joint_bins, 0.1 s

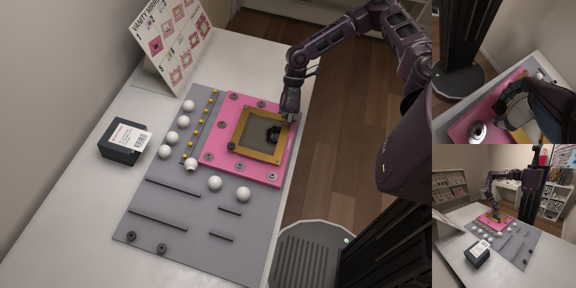R joints 81 75 -113 108 113 -53 -86, 337 -268 64, 2 -10 -100, -22 97 -10, 30, tips 12 18 104, 20 60 105, 5 61 105, -8 33 55, -18 32 49. Torso joints 702. Base. Camera 380 520 943, 14 -56 -82, -95 -31 4

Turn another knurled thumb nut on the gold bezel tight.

126 118 131 120 129 107 97 95 128 128 128 128 128 128 128 128 128 128 128 128 128 128 128 128 128 128 128
